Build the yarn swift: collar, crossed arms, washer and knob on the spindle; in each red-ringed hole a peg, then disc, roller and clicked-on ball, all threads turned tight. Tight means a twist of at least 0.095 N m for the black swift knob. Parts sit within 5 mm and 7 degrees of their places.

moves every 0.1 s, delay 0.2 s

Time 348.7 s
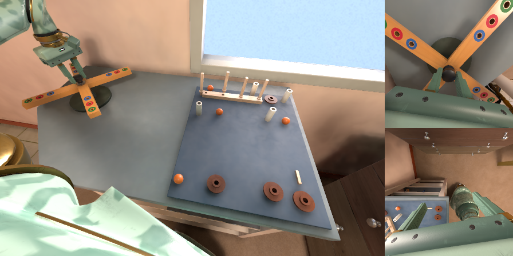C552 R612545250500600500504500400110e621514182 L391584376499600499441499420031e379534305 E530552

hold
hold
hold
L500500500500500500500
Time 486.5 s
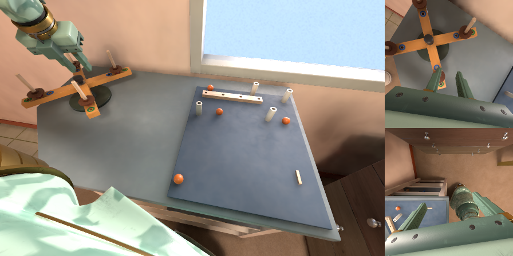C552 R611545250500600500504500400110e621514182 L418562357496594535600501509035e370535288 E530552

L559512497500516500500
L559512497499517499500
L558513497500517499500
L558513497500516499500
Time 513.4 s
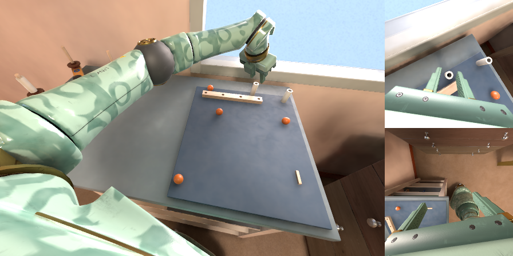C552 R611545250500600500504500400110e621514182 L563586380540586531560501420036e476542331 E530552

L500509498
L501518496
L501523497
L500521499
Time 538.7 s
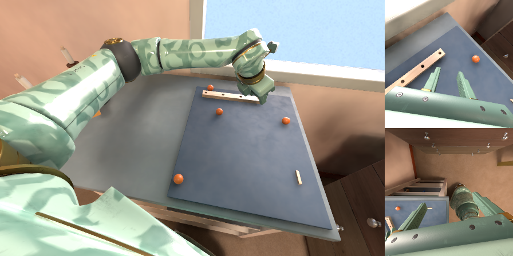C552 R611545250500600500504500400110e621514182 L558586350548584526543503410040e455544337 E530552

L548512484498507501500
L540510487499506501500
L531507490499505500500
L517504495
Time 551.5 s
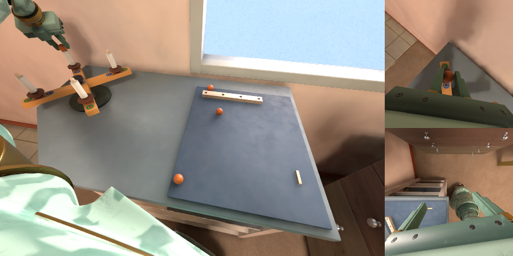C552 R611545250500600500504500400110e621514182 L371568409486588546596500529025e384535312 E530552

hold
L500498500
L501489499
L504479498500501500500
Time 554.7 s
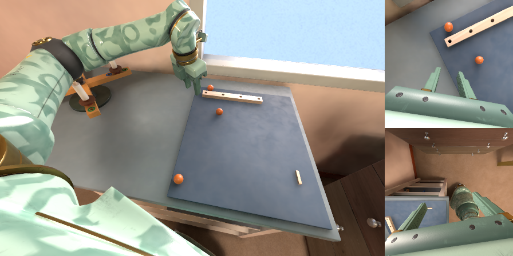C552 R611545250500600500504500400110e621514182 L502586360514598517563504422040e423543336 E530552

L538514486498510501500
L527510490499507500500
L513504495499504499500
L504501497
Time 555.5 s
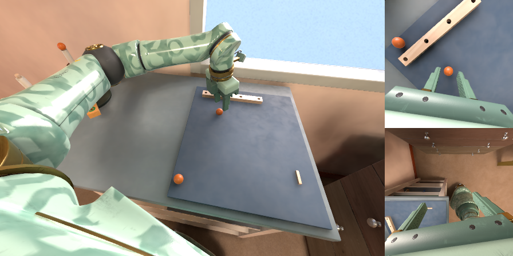C552 R611545250500600500504500400110e621514182 L525594352516598508545500411040e443548338 E530552

hold
hold
L499508498
L498516497
L498521498
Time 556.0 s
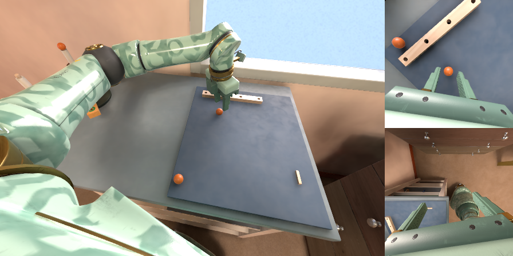C552 R611545250500600500504500400110e621514182 L525594352516598508545500411040e443548338 E530552

L499519499
L500512499
L500505500
hold
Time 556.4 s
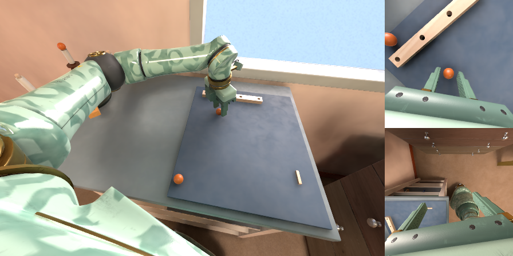C552 R611545250500600500504500400110e621514182 L524602351516598508545500411040e443552337 E530552

hold
L500499499500500500473
hold
hold
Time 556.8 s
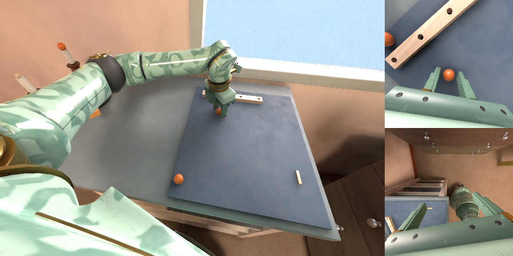C552 R611545250500600500504500400110e621514182 L524603351516598508545500411040e443552337 E530552

hold
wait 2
L497490499
L492480499500499500500
L476476498500496500500
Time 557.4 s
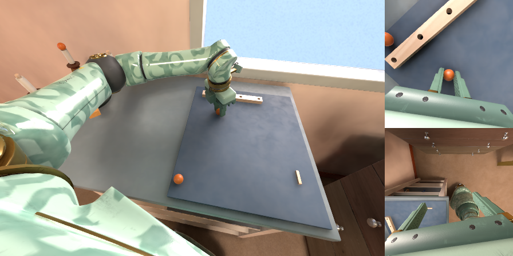C552 R611545250500600500504500400110e621514182 L525603351516598508545500411025e443552337 E530552

L459479497500492501500
L449481496500491501500
L446482495499491500500
L446482495499491500500
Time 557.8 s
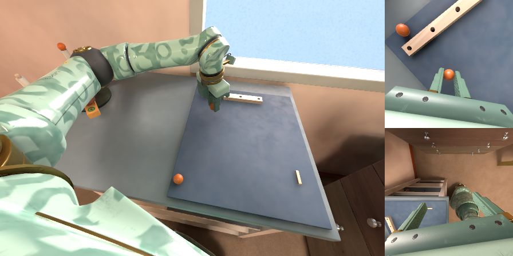C552 R611545250500600500504500400110e621514182 L515595350516598510550500414025e434548337 E530552

L446482495499490501500
L446482496499491501500
L446481496499491500500
L446481495500491500500
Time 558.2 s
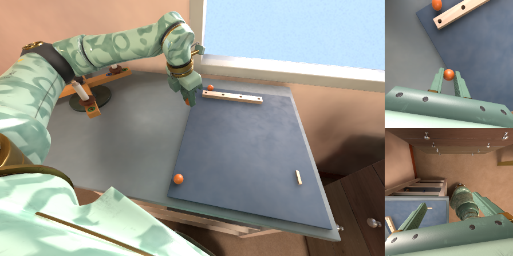C552 R611545250500600500504500400110e621514182 L493587349514598511561500421025e413544332 E530552

L446482495500490501500
L446482495499490501500
L446482496499491500500
L447481496499491500500
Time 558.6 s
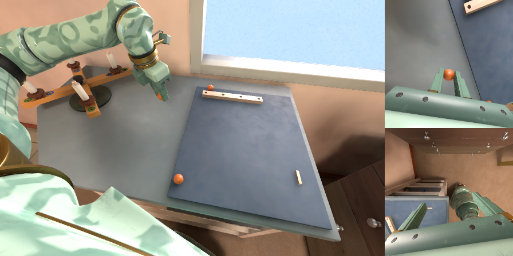C552 R611545250500600500504500400110e621514182 L474581348513598513570500429025e394539321 E530552

L446481496499490500500
L447482495500491500500
L446482495500491501500
L446481495500490501500
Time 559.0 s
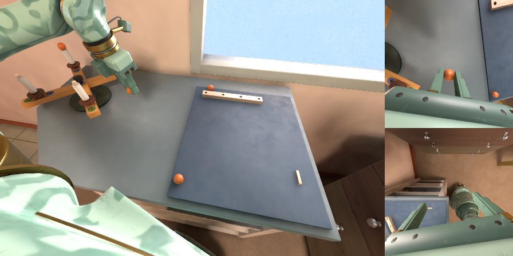C552 R611545250500600500504500400110e621514182 L449572346511598513580499440025e379534305 E530552

L446481496500490500500
L448482496500491500500e487495464
L451485496499492501500e490497469
L463494497499494501500
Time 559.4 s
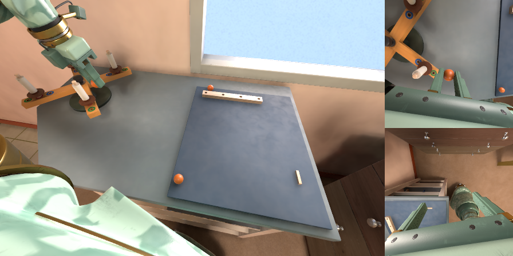C552 R611545250500600500504500400110e621514182 L429566345509598515587499450025e370530288 E530552

L477502498500496501500
L489504500
L496502500500499500500
hold
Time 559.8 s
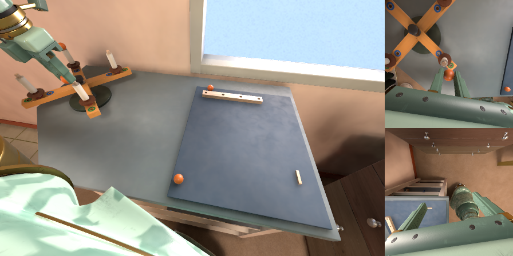C552 R611545249500600500504500400110e621514182 L411562343507599515592499460025e367529277 E530552

hold
hold
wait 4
L500500505
L500501511
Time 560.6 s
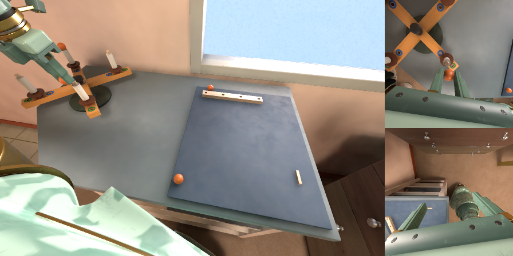C552 R611545250500600500504500400110e621514182 L410562344507599515592499461025e367528276 E530552

L500503514
L500504512
L499503507
hold
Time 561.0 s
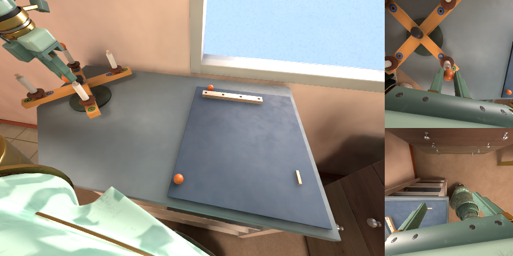C552 R611545250500600500504500400110e621514182 L410563347507599515592499461025e368528280 E530552

hold
hold
L500502499
L501505499
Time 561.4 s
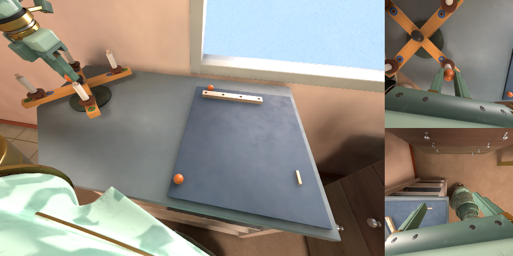C552 R611545250500600500504500400110e621514182 L410564349507599515592499461025e368529281 E530552

L502507498502500501500
L503507497503500502500
L502508496503500502500
L502509496502500502500
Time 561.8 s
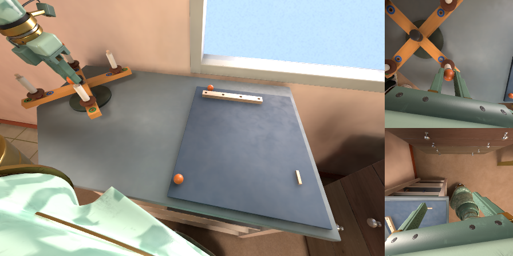C552 R611545250500600500504500400110e621514182 L411566349506598517592501460025e368529280 E530552

L501510498
L500510500
L499509500
hold
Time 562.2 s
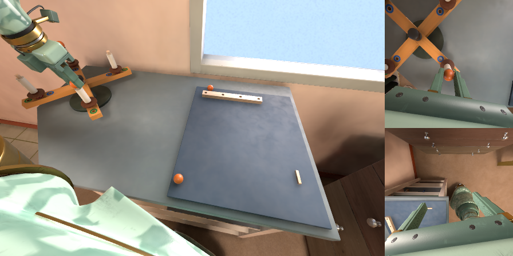C552 R611545250500600501504501400110e621514182 L411569348504598520592504461025e367529278 E530552

hold
hold
L499502502498500499500
L498499503497500498500
L498497503497500498500
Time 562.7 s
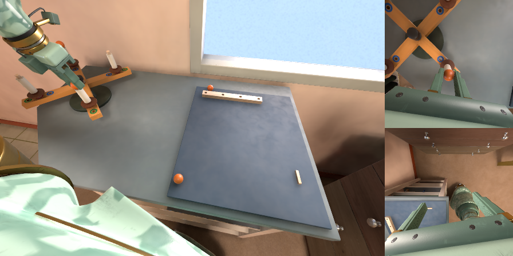C552 R611545250500600500504501400110e621515182 L411569348504598520592504461025e367529278 E530552

L498495502497500498515
hold
hold
L500499500
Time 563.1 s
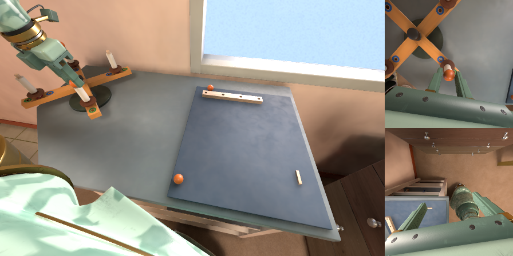C552 R611545249500600500504500400110e621514182 L411568348506598516592501461031e368529279 E530552

L500497500
L500488500
L501478499500501499500e502500506
L507472497500506498500
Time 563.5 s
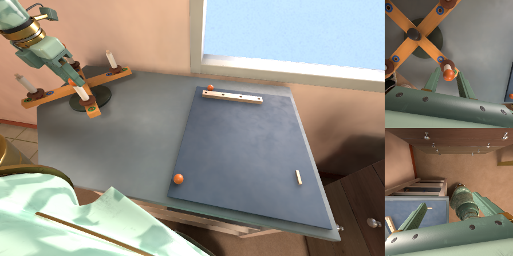C552 R611545250500600500504500400110e621514182 L411567349507599515592500461040e368529280 E530552

L514471495500511497500
L519484492500515496500
L522499490500517495500
L523508490500519494500
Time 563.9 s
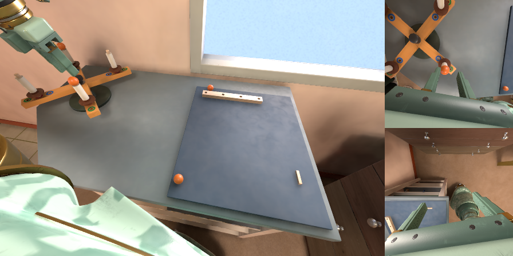C552 R611545249500600500504500400110e621514182 L413557348510598515588497454040e369528283 E530552

L523510490500519494500
L523511490500519494500
L524511490500518494500
L523511490500518494500
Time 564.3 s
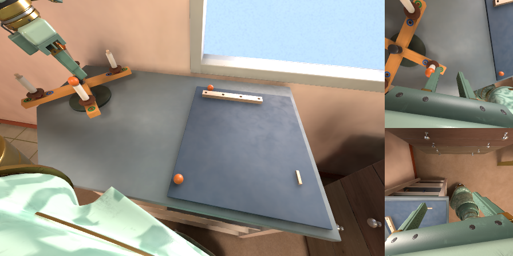C552 R611545249500600500504500400110e621514182 L423558343521597510573491432040e369529283 E530552

L523511489500519495500
L523510489500519495500
L523510489500518494500
L522510488500518494500
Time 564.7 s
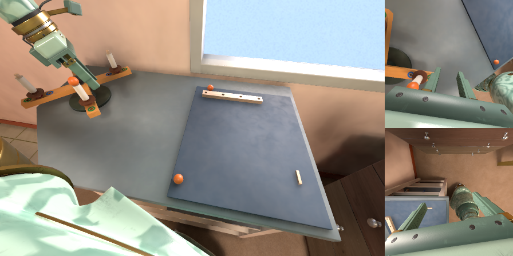C552 R611545249500600500504500400110e621514182 L432563339530595503551486415040e369530284 E530552

L522511487500518494500
L522511487500518494500
L522510486500518494500
L522510485500519495500
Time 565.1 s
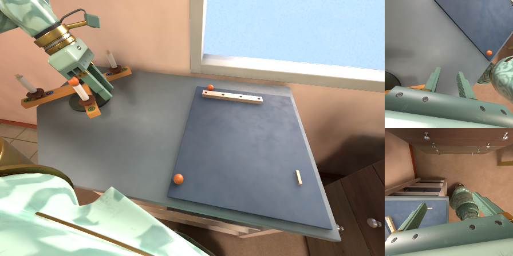C552 R611545249500600500504500400110e621514182 L442568334537593493526483405040e370531287 E530552

L522510484500519495500
L522511482500518494500
L522511481500518494500
L521510481500518495500
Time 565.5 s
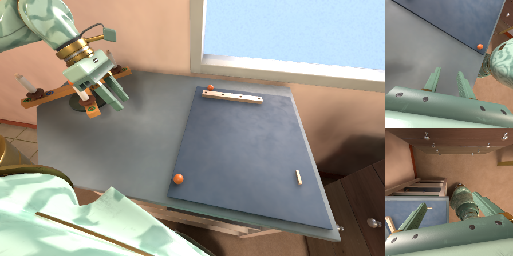C552 R611545249500600500504500400110e621514182 L450572329540590484501482402040e372532292 E530552

L522510480500518495500
L521510479500518494500
L521510477500519494500
L521510477500518495500
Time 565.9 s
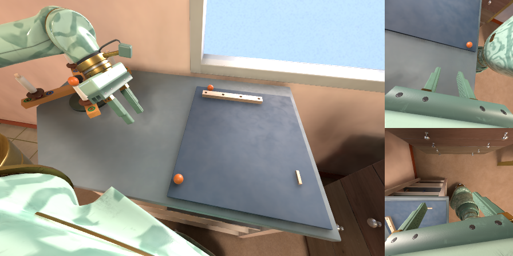C552 R611545249500600500504500400110e621514182 L459577321541587472474482405040e375533298 E530552

L521511476500518495500
L521511476500518494500
L520511476500519494500
L521510476500519494500e519506523
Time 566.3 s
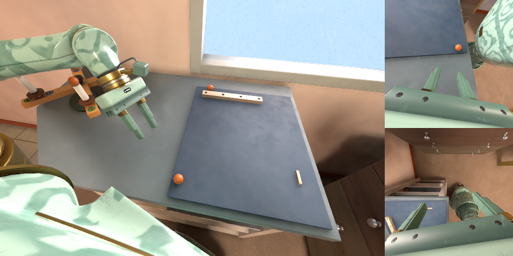C552 R611545249500600500504500400110e621514182 L468581311539583461448485416040e380536306 E530552

L521511476500519495500
L520510477500518495500
L520511476500518495500
L520511476500518494500
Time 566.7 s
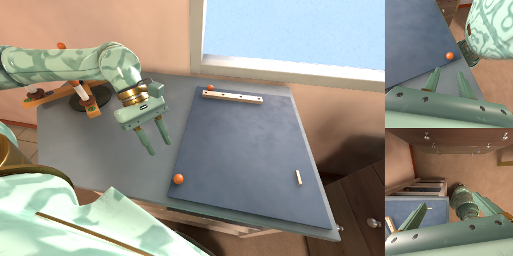C552 R611545250500600500504500400110e621514182 L478586300532580450424491436040e388539315 E530552

L519511477500518494500
L517509479500516495500
L514507483500513496500
L509504490500508498500
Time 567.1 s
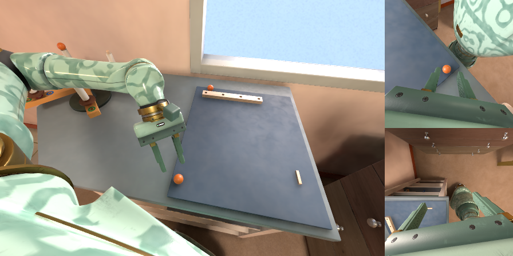C552 R611545250500600500504500400110e621514182 L486591290524578442409497459040e400544325 E530552

L503502496500503499500
hold
hold
L500499500
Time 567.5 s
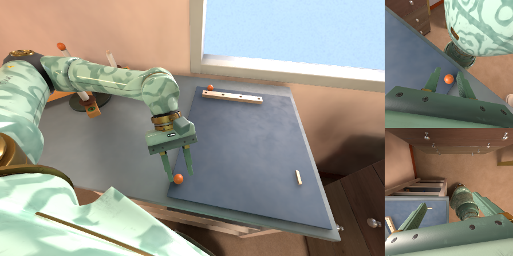C552 R611545250500600500504500400110e621514182 L490593285519577439404501471040e407547329 E530552

hold
hold
hold
L497507500
L494515500
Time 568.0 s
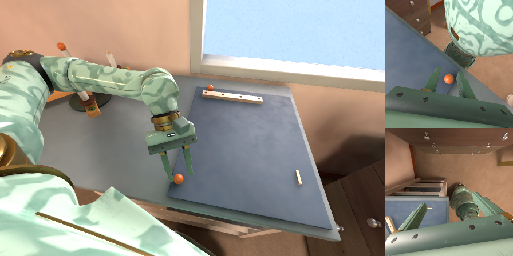C552 R611545250500600500504500400110e621514182 L490593285519577439404501471040e407547329 E530552

L494520499
L497519500
L500513500
hold
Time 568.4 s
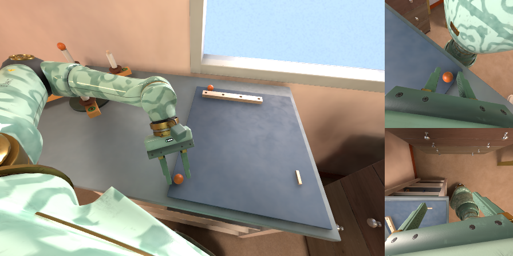C552 R611545250500600500504500400110e621514182 L488599285519577439404501471040e405549328 E530552

hold
hold
L500500499500500500474
hold
hold
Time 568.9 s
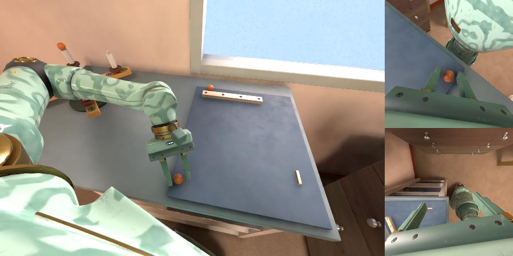C552 R611545250500600500504500400110e621514182 L489602285519577439404501471040e406550327 E530552

L499499500
hold
hold
hold
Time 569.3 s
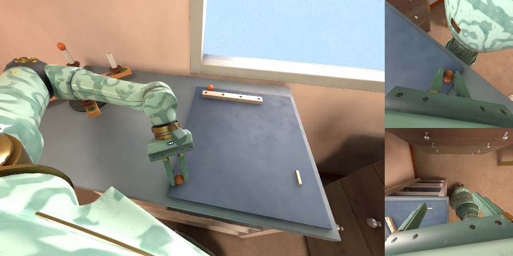C552 R611545250500600500504500400110e621514182 L489602285519577439404501471025e406550327 E530552

L499490502500499500500
L496480506500497500500
L488478517500491500500
L480482529500484500500
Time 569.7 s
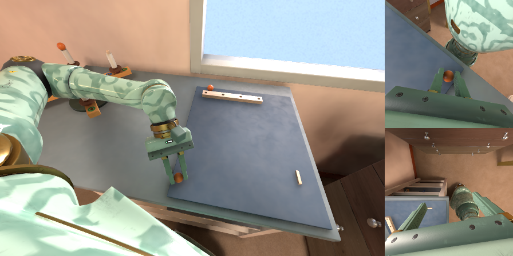C552 R611545249500600500504500400110e621514182 L488600285520577439405501470025e405549327 E530552

L475485536500481500500
L474486537500480500500
L475486538500480500500
L475486537500481500500
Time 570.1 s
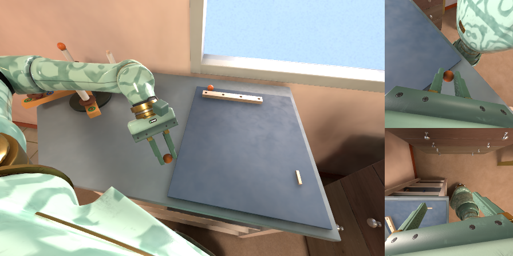C552 R611545250500600500504500400110e621514182 L480592298533577445414501449025e392543319 E530552

L474486538500481500500
L474486538500480500500
L474487537500481500500
L474487537500481500500
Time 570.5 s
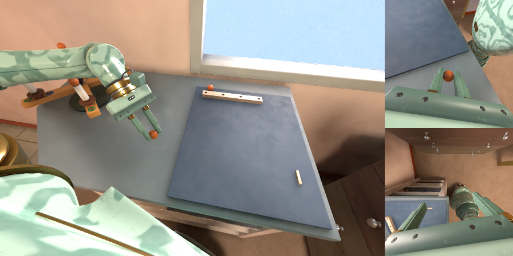C552 R611545250500600500504500400110e621514182 L470586314547577456432501427025e380537306 E530552

L474486538500481500500
L474486538500480500500e491498484
L474486538500480500500
L473487538500481500500
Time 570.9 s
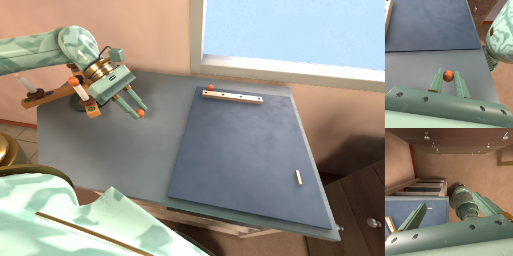C552 R611545250500600500504500400110e621514182 L460582328556576469451500413025e374533297 E530552

L473487538500481500500
L473486538500480501500
L473486538501480501500
L473486538501481500500
